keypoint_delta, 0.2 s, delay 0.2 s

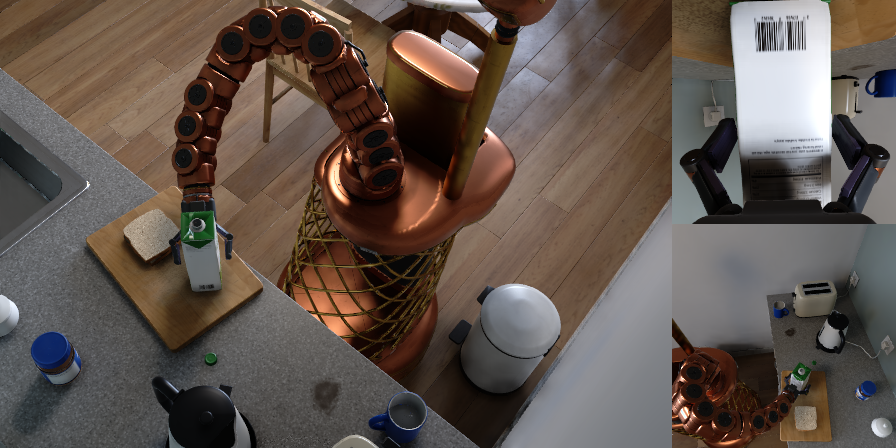R -201 1411 787, 13 42 -90, 99 0 15, 96. Camera 1524, 5 84 53, 100 -6 0

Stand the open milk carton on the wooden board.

R498494516
